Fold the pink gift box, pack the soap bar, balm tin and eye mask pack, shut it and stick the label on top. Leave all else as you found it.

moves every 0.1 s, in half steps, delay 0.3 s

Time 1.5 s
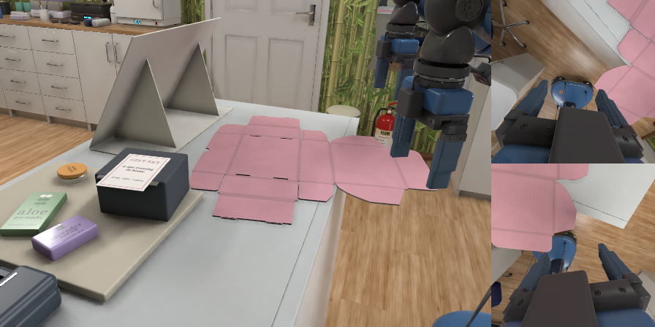C526 R591564487500600500484500599094e666531481 L567565384500600500484500599094e647512377

hold
B501500498
B505499493
R500500500 B510498487
B514497481
B518496474
B523495468
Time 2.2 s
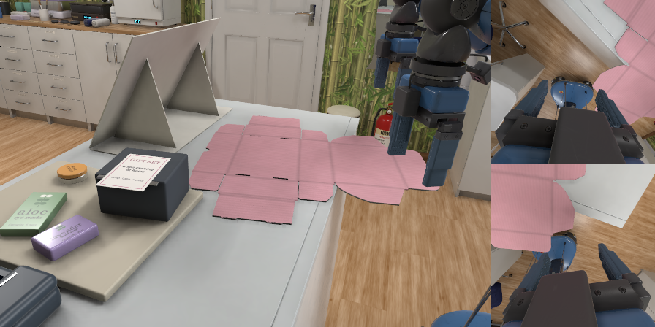C526 R591564490500600500486500599094e665531482 L565565387500600500486500599094e643512379

B526494464
B528494460
B531493457
B533493454
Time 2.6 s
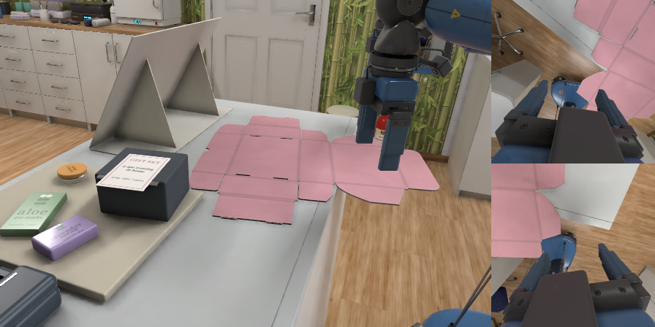C526 R587564500500600500494500600094e662531485 L553565400500600500494500600094e634512384

B533492453
B533492453
B533492454
B531493456
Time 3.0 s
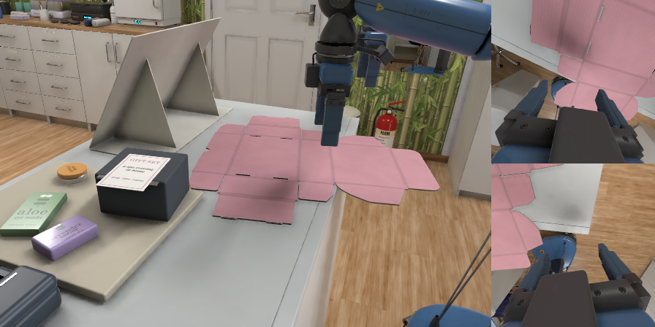C526 R584564520500600500509500600094e655531495 L535565426500600500509500600094e610512400

B529494459
B527494462
B524495466
B520496472
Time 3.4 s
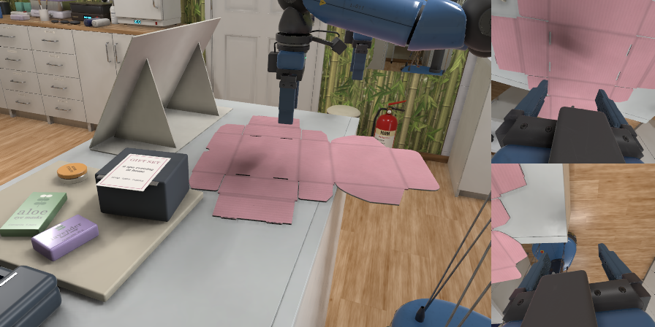C526 R583564537500600500521500598094e651531502 L523565449500600500521500598094e597512412

B516497478
B511497484
B506498490
hold
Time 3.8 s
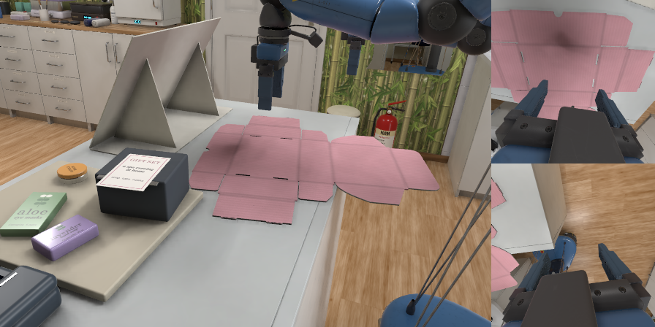C526 R583564550500600500530500595094e648531509 L516565469500600500530500595094e585512425

hold
hold
hold
hold
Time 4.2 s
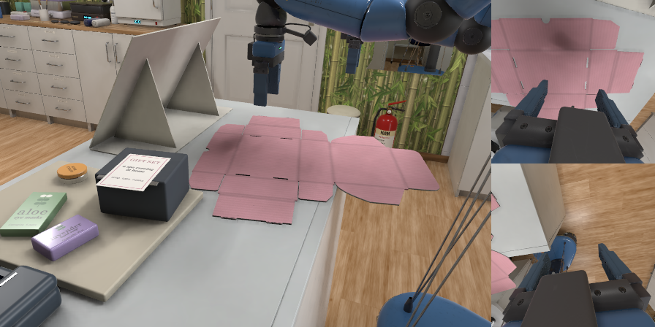C526 R585564553500600500533500595094e648531511 L515565474500600500533500594094e581512430

hold
hold
hold
hold
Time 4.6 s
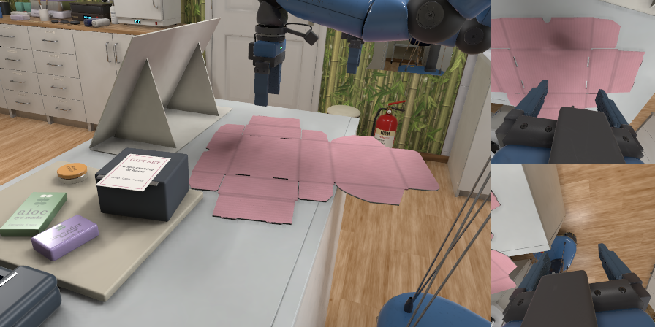C526 R585564553500600500533500595094e648531511 L515565473500600500533500595094e582512429

R473500457497478505480 L509502471500512500480
R446502415493454511476 L513504446500526500460
R436504400493446513500 L516508434500530500500
R434502398492446515500 L516508436500530500460
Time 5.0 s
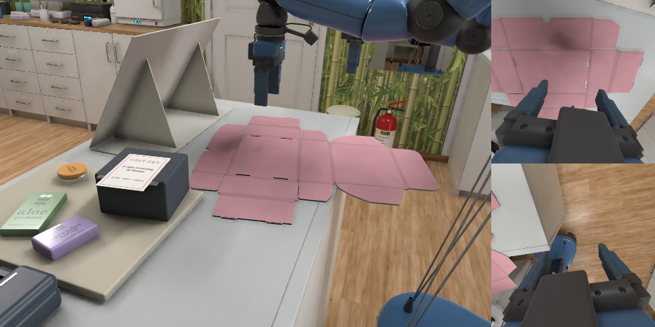C526 R582564549498600499526502596094e648531510 L515565471500600500536500593094e582514428

R434502400490448514500 L517508436500530500500
R435504402490448514500 L517506438500530500460
R437504403490446514500 L517506438498530500460
R435502402490446514500 L517506438498530500460
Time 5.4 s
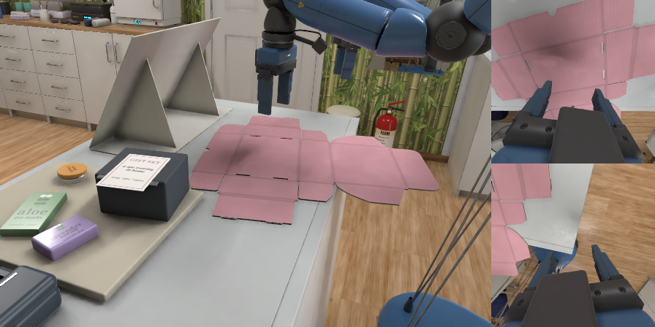C526 R568565527491599491486508599070e645531507 L519567457499600501557500582065e589520420

R434502400492446515500 L515506438500530500463
R434502400492446515500 L515506438500530500500
R436502400490446514500 L515506438498530500500
R436502400490446514500 L515508438498530500500
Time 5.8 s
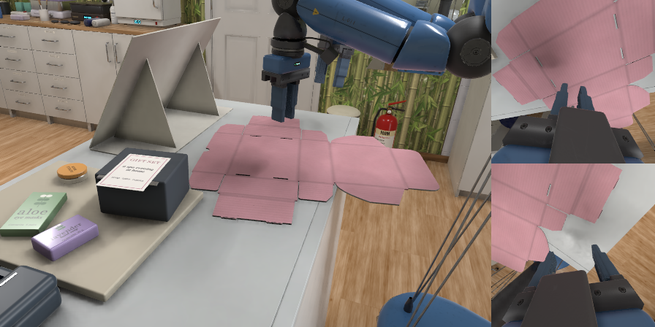C526 R556566509487597481452510587070e640529505 L522568445499600500572500569015e594524414

R436502400490446514500 L517508438500530500500
R435502402490448514500 L517506438500530500500
R435504402492448515500 L517506438498530500500
R435510402492448515500 L517506438498530500500
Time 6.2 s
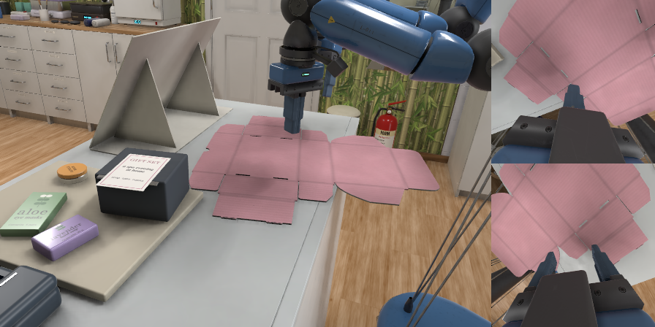C526 R542567487488595470420508560070e630526502 L525570432500600500586500551000e599527408

R441530412493458511500 L515508438500528500500
R448550424494470509500 L515510440500528498500
R468566453497484505500 L515512448498526500500
R488578483 L513516456498524500500
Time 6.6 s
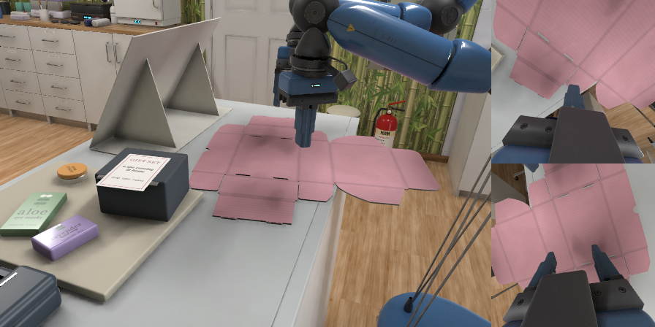C526 R527571463493591460402502522070e611515495 L530571416500600500596500527000e607530402

R497576497 L512522460500522500500
R500554502499500504500 L510534465500522500500
R500532502 L507548473500520500500
R500522502501500506500 L504558484500512500500
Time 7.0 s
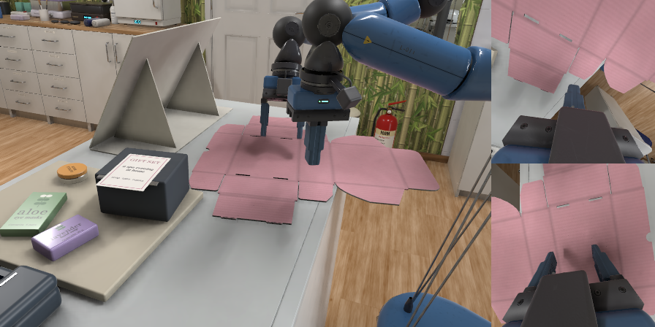C526 R523585457495591458401501515070e603508492 L532574407500600500599500511000e610531400

R500518500498500508500 L501554494
R504520499498500508500 L502530500
R504522501
R504524499
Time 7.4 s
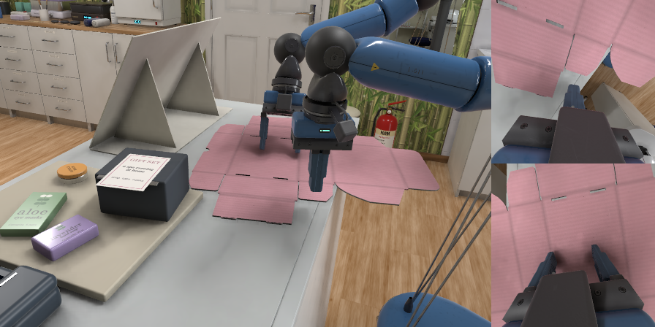C526 R523592457491590457401497514070e599505491 L533587402501600501600499499000e613531399

hold
R504524499
hold
hold
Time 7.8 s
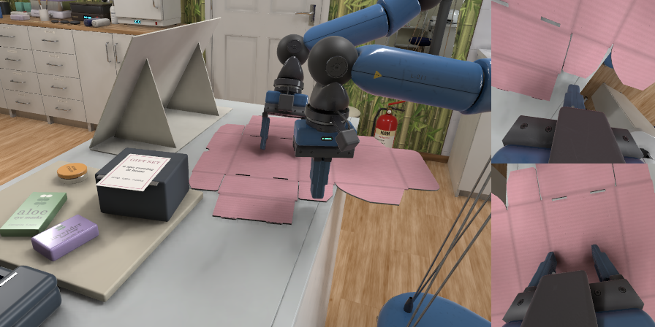C526 R523592457490589456401496514070e599504492 L534587402500600500600500499000e613531399

hold
L494502501
L492502500
hold
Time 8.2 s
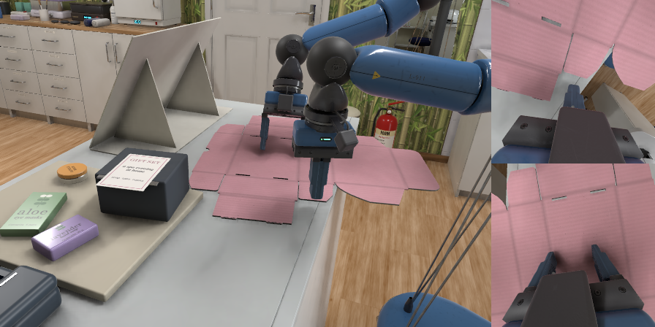C526 R523592457490589456401496514070e599504492 L534587402500600500600500499000e613531399

hold
R504524499501502506500 L498516500
R504524499500502510500 L498532500
R504524499500500508500 L498534501
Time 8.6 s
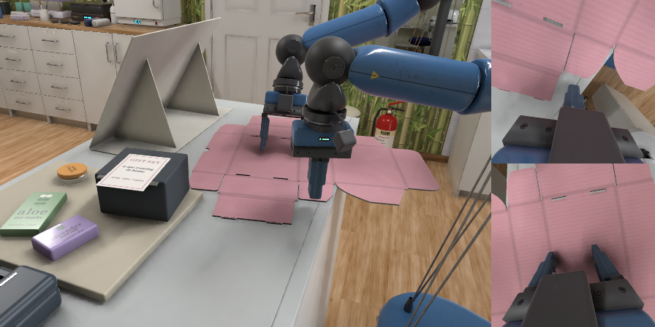C526 R523592457490589456401496514070e599504492 L533587402500600500600500499000e613531399

R504526499 L497524503
L496514509
L497508514
L498504516
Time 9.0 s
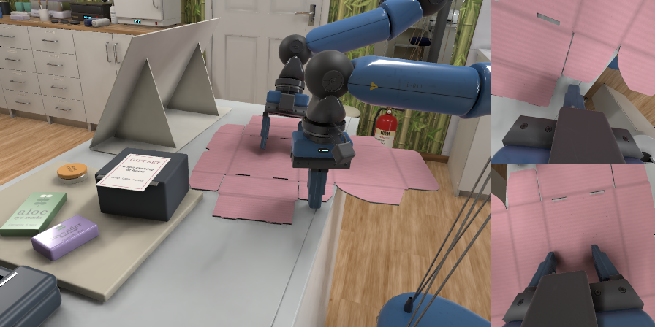C526 R523591457488589455401494515070e602507492 L534593402500600500600500499000e613531399

L498502516499500498500
L499502512497500485500
L499500512497500470500
L499498512497500462500
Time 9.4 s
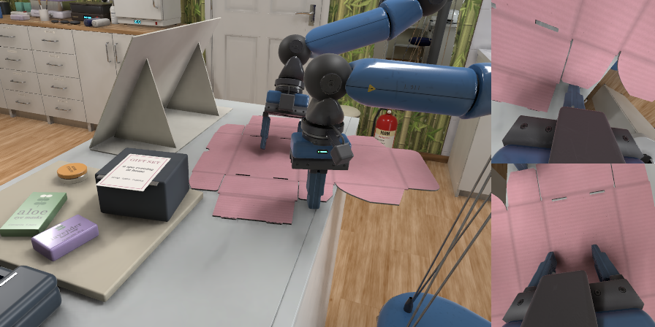C526 R523591457488589456401494515070e602507492 L534594404500600499600500500000e612531399

L499498514498504465500
L496498516504516476500
L496498517513526489500
L494496517530526495500
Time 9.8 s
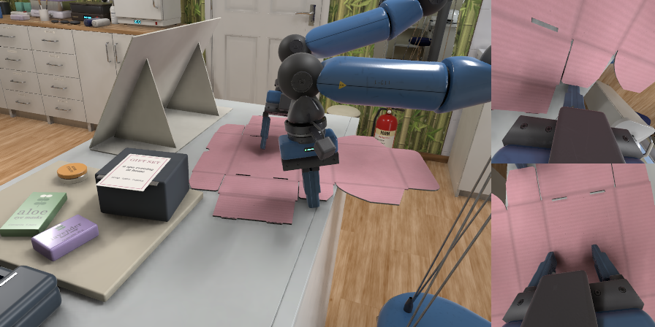C526 R523591457488589456401494514070e602507492 L534593404523597494597476499000e599527401

L495494519544520496500
L495486519548510497500
L497478522545500501500
L497474528530492511500
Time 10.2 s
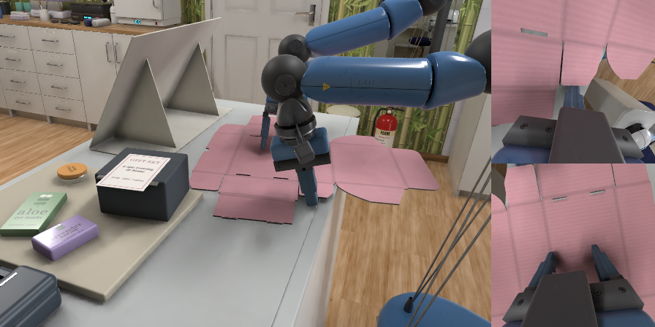C526 R523591457488589456401494514070e602507492 L533592405529596506594473478000e595526399

L501474529513486522500
L505474532506482528500
L506478536504482528500
L506480545504488517500
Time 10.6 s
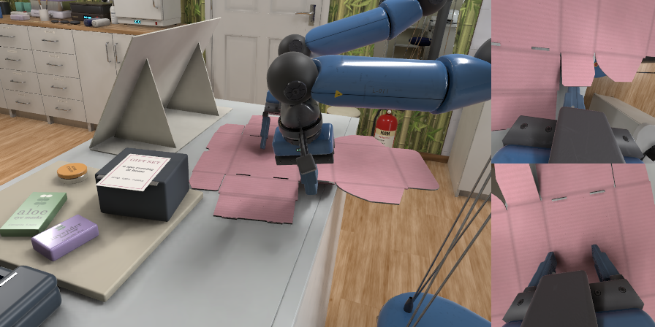C526 R523591457488589456401494514070e602507492 L533587409523594527596484475000e597527397

L506486551
L505496557
L504508559
L503520554
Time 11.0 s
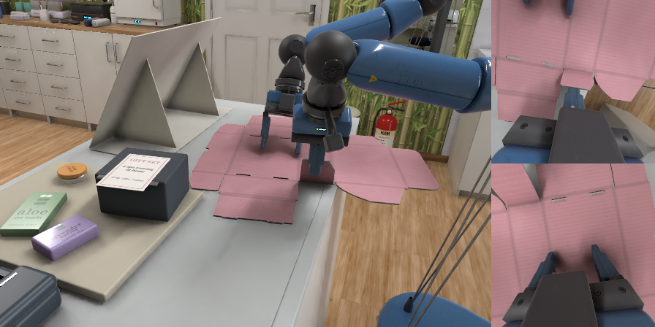C526 R523591457488589455401493515070e602507492 L535582417504595530599501485000e611531398

L505530548
L503542540
L501546529
L498530516
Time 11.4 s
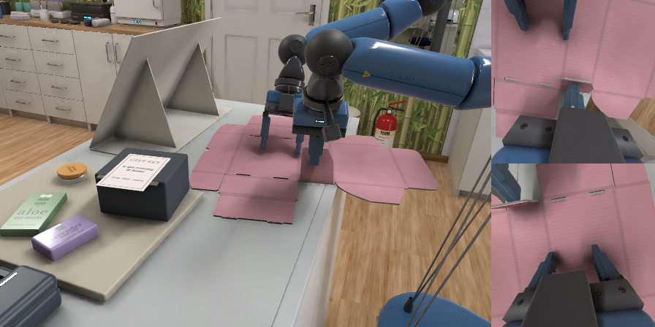C526 R523591457488589455401494514070e602507492 L537585431504595530599500485000e613531401

hold
hold
L496500499500500500520
L498488500
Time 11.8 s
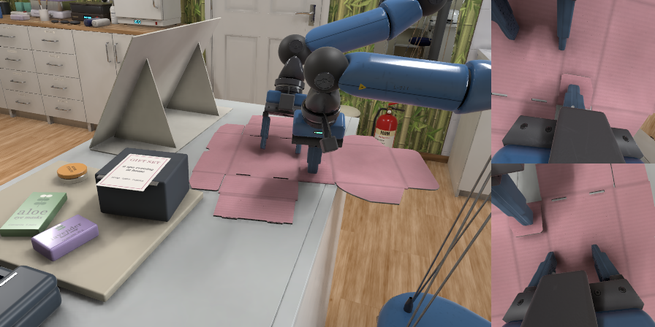C526 R523591457488589456401494514070e602507492 L538591435504595530599500485000e613531401

L498476501500500498540
L497470503
L497468503500498500540
L498468501497482497526
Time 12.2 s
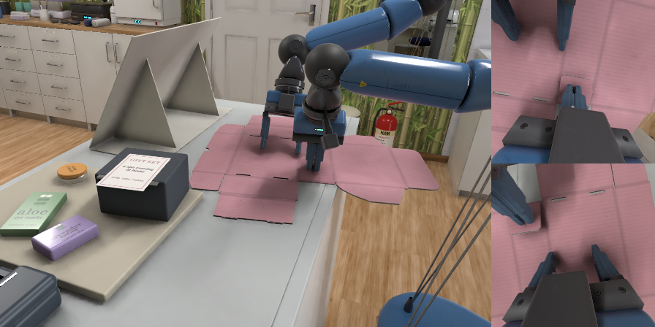C526 R523591457488589456401494514070e602507492 L538589435504595530599500486012e613531401

L498468501493464494500
L498468500490446491500
L499470498488432491500
L498472491488428489500
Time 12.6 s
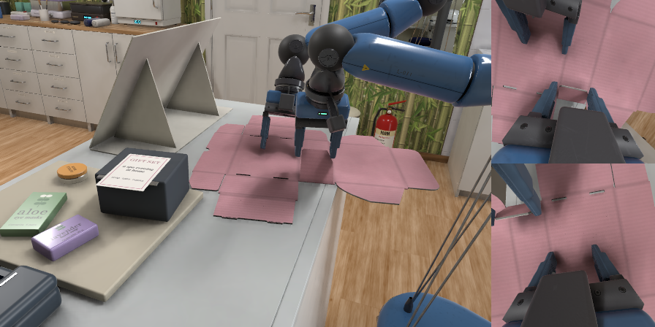C526 R523591457488589456401494514070e602507492 L538581435503596529600499495059e614532401

L494476482488428489500
L492486475486426490500
L491494469486426490500
L490502465486428488500
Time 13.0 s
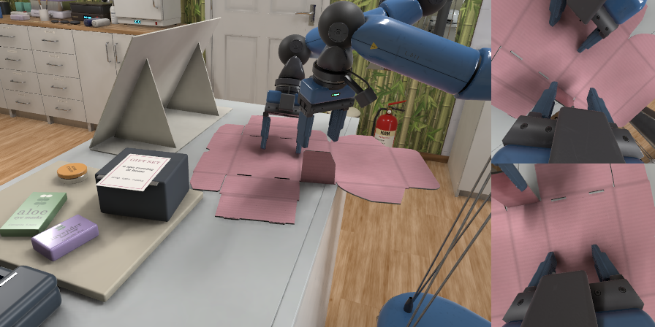C526 R523591457488589455401494514070e602507492 L539573433496598519586494550059e616532402

L490506465486428488500
L491506467486428488500
R503524497 L489510469488432491500
R503512497502502500500 L492534482493458494500
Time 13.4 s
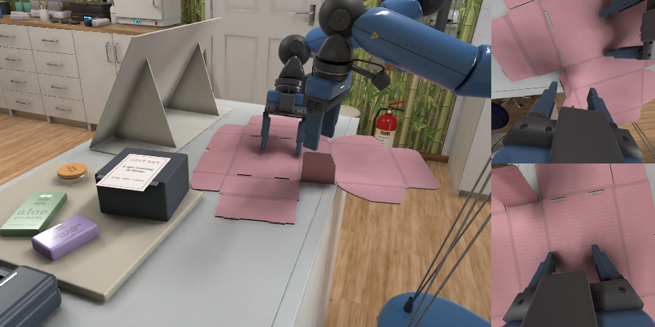C526 R523591457488589455401494514070e602507492 L538573427496600508552495585059e615532402

R503494497502502499520 L496556493
R502456499507502498500 L499558498500498500500
R502416500511504498500 L502550500
R515408514513506497524 L503538503500500502460
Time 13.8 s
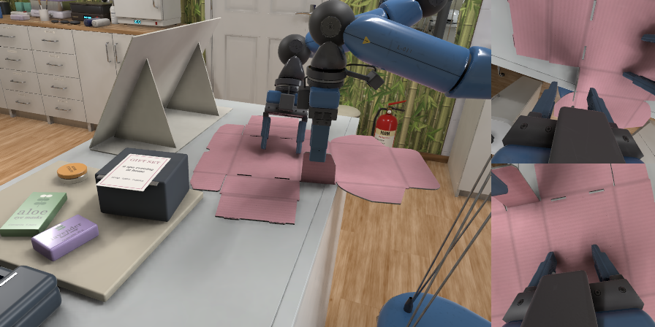C526 R523591457489589456401495515070e602507492 L536578422500600500515500599059e612531402

R543426543514508495500 L505520505500500502460
R567448572515508496500 L502504509500500500460
R581474590516508494500 L502500511
R586492597516508492500 L500500510500500500460
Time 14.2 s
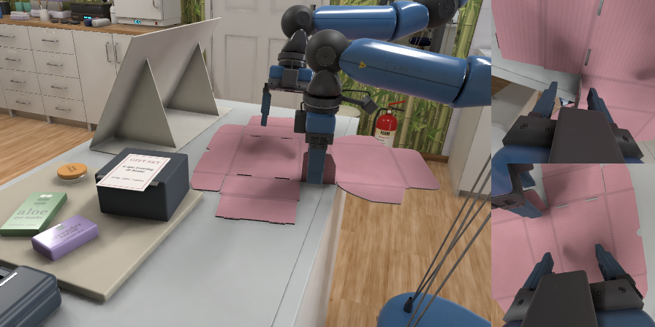C526 R526575459490593464402496518090e609513492 L536588422500600500515500599059e614532402

R590498598516508492500 L500500508500500500460
R591498598516508492500 L501500506
R591498598516508492500
R591498598516508492500 L502500500
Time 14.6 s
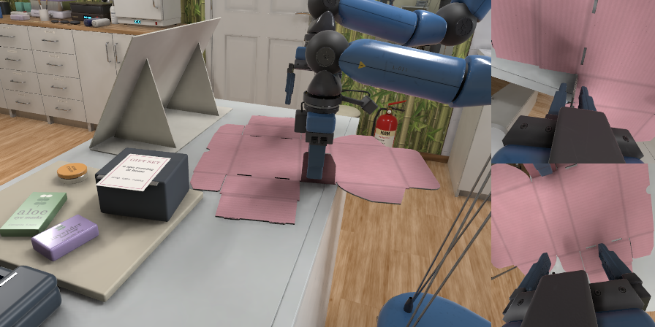C526 R546570481492597477403498524094e629526498 L536588425500600500514500599019e613531403

R591498598518508492500
R591498598518508492500
R591498598516510492500
R582498588516508494500
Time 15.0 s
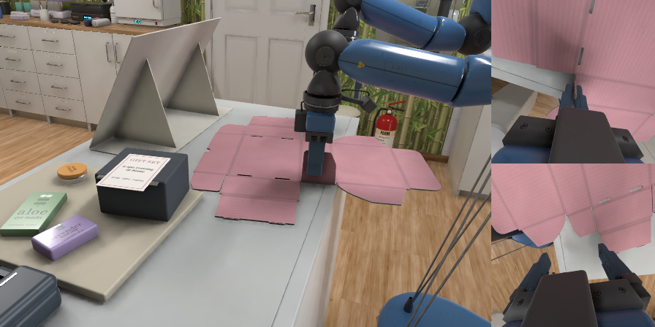C526 R563570500495599488404499529094e641530501 L537588425500600500514500599006e613531403

R548498549510504494500
R515500516
hold
hold
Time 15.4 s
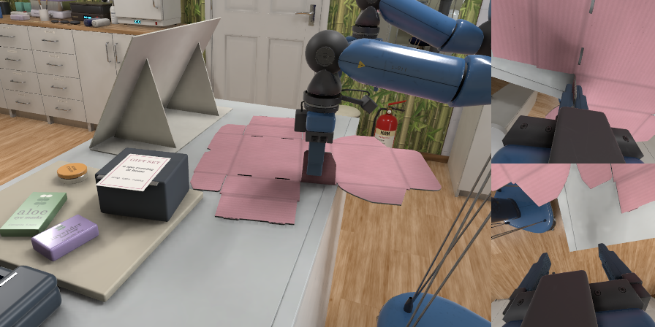C526 R581569519499600499406500535094e656532502 L537588425500600500514500599006e613531403

hold
hold
L504500499
hold
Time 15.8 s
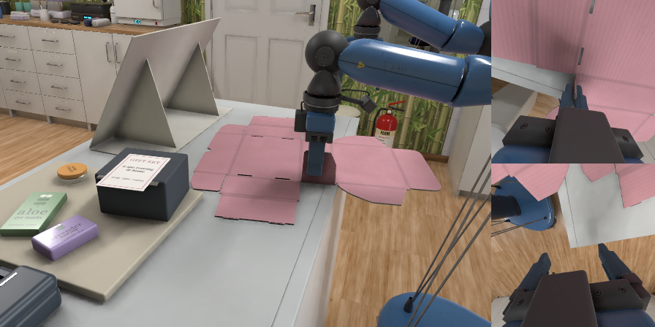C526 R581569519500600500406500535094e655532502 L537588425500600500515500599006e613531403

hold
hold
L507498504500506500500
L515498508500514500500
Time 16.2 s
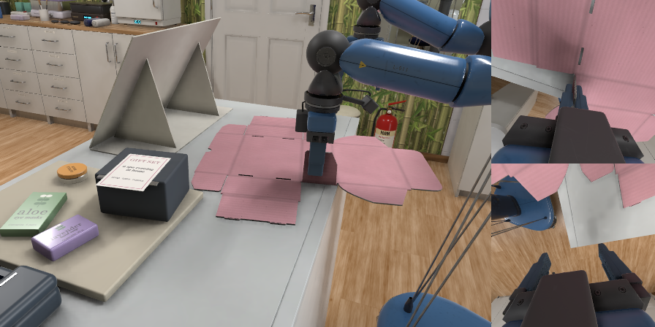C526 R581569519500600500406500535094e655532502 L537588425500600500514500599006e614531403

L521498515500526500500
L523500524500536500500
L515500530500540500500
L502498535500542500500
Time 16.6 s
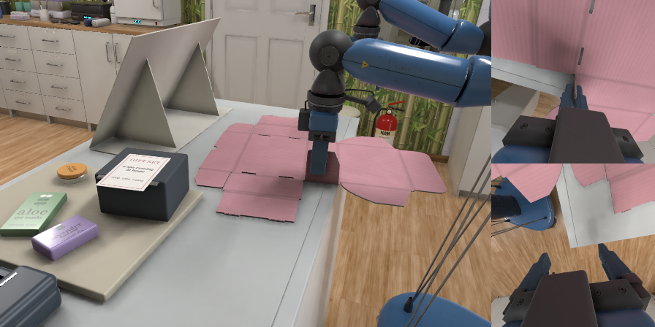C526 R581569519500600500406500535094e655532502 L540588427500600500525500597006e616532402

L491498537500540500500
L485500537500538500500
L480500538500536500500
L477500538500536500500
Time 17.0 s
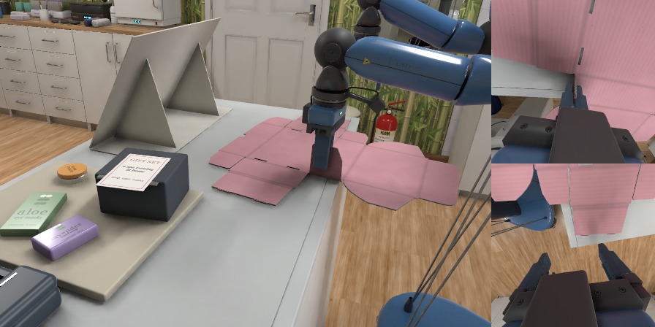C526 R581569519500600500406500535094e655532502 L541588433500600500551500586006e616532403

L477498536500538500500
L479498536502538500500
L479498536502538500500
L479500536500538500500
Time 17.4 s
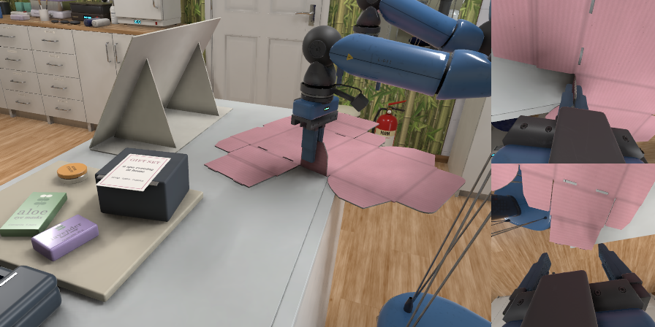C526 R581569519500600500406500535094e655532502 L536588442500600499575500566006e608530408

L481500535500538500500
L484498533500538500500
L483498535500540500500
L485500536500540500500
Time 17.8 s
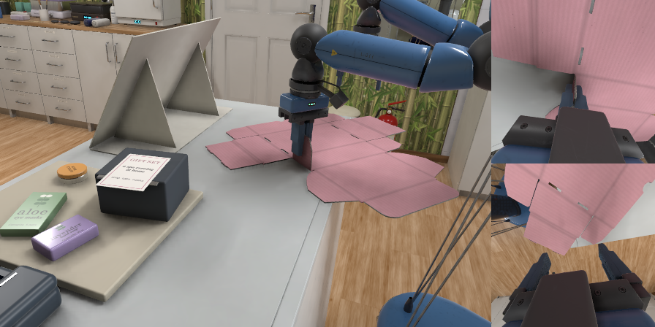C526 R581569519500600500406500535094e655532502 L532588449500600500590500544006e603528411

L485498536500540500500
L485498536502538500500
L486498534502538500500
L487500536500540500500
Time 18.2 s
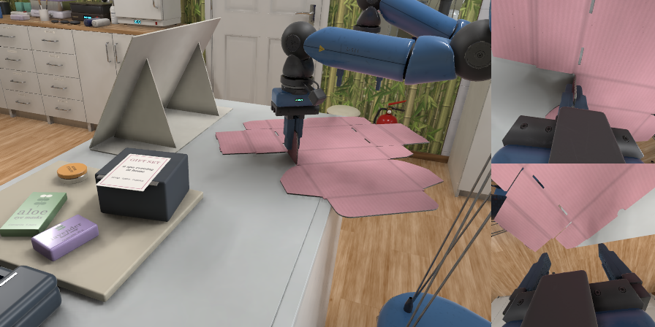C526 R581569519500600500406500535094e655532502 L528588457500600500599500515006e598525416

L487500536500540500500
L487498536500538500500
L489498536502540500500
L492498535502540500500
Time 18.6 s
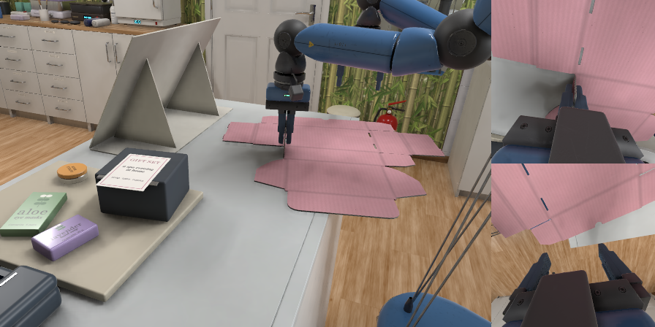C526 R581569519500600500406500535094e655532502 L525588466501600500598499481006e591521423

L493498535502540500500
L497500536500540500500
L502500535500542500500
L505498532502542500500
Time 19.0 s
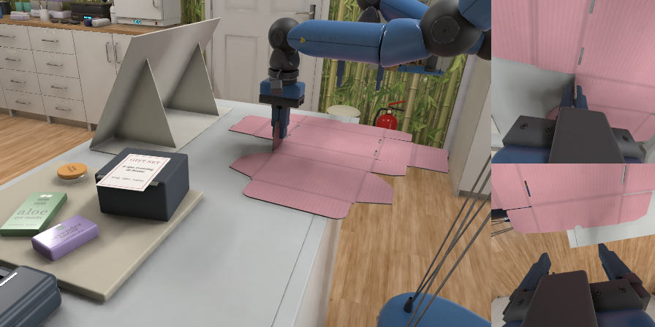C526 R581569519500600500406500535094e655532502 L523588473501600500589499455006e588518427

L512498528502540500500
L516498527500542500500
L521500524500542500500
L526500521500542500500
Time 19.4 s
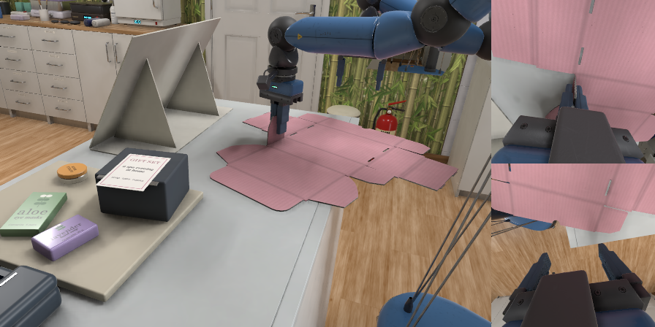C526 R581569519500600500406500535094e655532502 L524588481500600500568500427006e586514432

L531498518500540502500
L533494518500540502500
L535494517500540502500
L536494515500540502500
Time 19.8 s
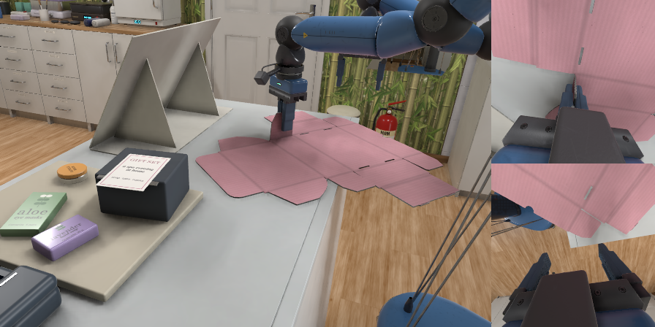C526 R581569519500600500406500535094e655532502 L529588486500600500541500409006e589515434

L536494515500540502500
L536494515500538502500
L536494515501538502500
L536494515501540502500
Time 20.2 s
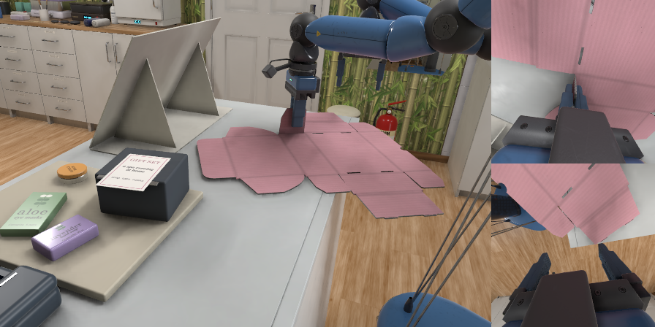C526 R581569519500600500406500535094e655532502 L537586489498600499511500401006e595518433

L535494517501540502500
L536494515500538502500
L526494510500530502500
L517496506501518502500
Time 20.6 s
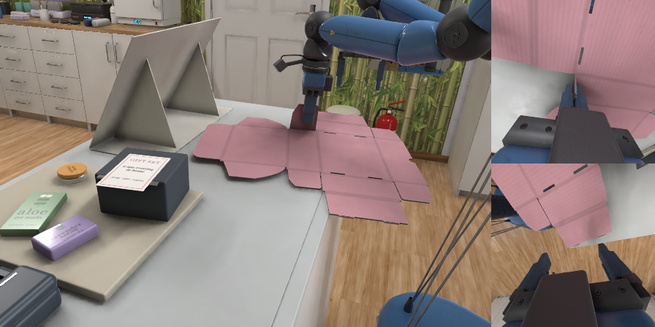C526 R581569519500600500406500535094e655532502 L544585492496600501484500401006e599520432

L507496504502508500500
hold
hold
hold
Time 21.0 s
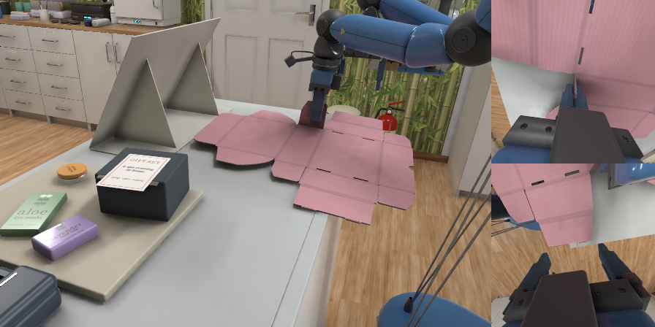C526 R581569519500600500406500535094e655532502 L549584494494600502466500406006e603522431

L489500503
L475500508
L460498513
L451498517
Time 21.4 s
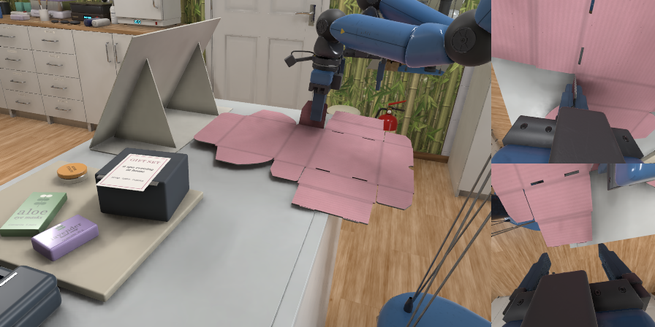C526 R581569519500600500406500535094e655532502 L549584495495600502466500406006e603522431

L446498518
L446500518
L451498517
L457498514
